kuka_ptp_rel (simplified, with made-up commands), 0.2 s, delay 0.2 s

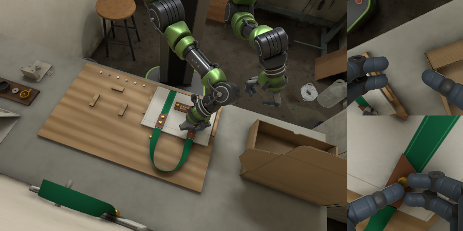R joints -38 34 54 -38 -99 -74, 565 70 38, 0 1 -100, -34 94 0, 0, tips 0 -10 130, 12 11 130, -12 4 128. L joints 4 -3 122 -25 -88 -145, 468 295 141, 0 0 -100, 70 71 0, 37, tips 0 28 130, 12 -27 131, -12 -27 131. Torso joints 664. Base. Camera 913 -41 800, -46 3 -89, -6 100 7

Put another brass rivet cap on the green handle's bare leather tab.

R: PTP_REL {A1 -0.01, A2 -0.05, A3 0.10, A4 -0.01, A5 -0.04, A6 -0.01}
R: GRIP(11.3)
R: SET_thumb({thumb_x 0.0, thumb_y -4.9, thumb_z -0.2})
R: SET_index({index_x 0.0, index_y 4.4, index_z -0.2})
R: SET_middle({middle_x 0.0, middle_y 5.7, middle_z 0.5})
L: PTP_REL {A1 0.00, A2 -0.03, A3 0.05, A4 0.00, A5 0.00, A6 0.00}
L: GRIP(23.5)
L: SET_thumb({thumb_x 0.0, thumb_y -1.9, thumb_z 0.0})
L: SET_index({index_x 0.0, index_y 1.8, index_z 0.0})
L: SET_middle({middle_x 0.0, middle_y 1.8, middle_z 0.0})
